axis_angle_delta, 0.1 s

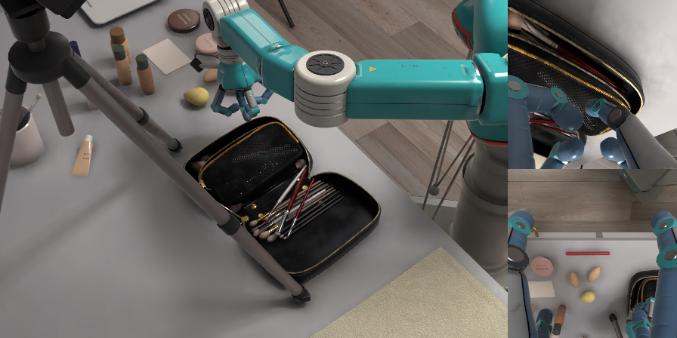R 477 -77 248, 0 0 -100, 0 100 0, 126, tips 0 -73 123, 72 0 123, 0 72 123, -72 0 123. L 533 183 78, -17 25 -95, 54 -79 -30, 6, tips 0 0 123, 19 0 91, 0 -20 91, -19 0 91. Camera 262 1191 1175, 16 -62 -77, -98 -20 -5

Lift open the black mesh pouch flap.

right position: 0.0 0.0 0.0
left position: 0.6 0.0 -1.3; rotation: 0.06 0.20 0.98 0.5; gripper: 0.6; thumb: 0.0 0.0 0.1; index: 0.0 0.0 0.0; middle: 0.0 0.0 0.0; ring: 0.0 0.0 0.0
